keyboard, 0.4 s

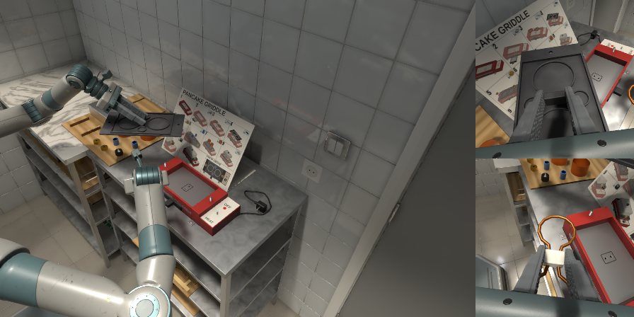R -278 819 803, -25 73 63, 93 0 37, 33. L -332 723 1070, 76 65 3, 3 0 -100, 36. Base. Camera 981, 3 65 76, 100 -5 0

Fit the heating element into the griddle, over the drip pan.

R> d47 f9 w47 q10 x10 L> x10
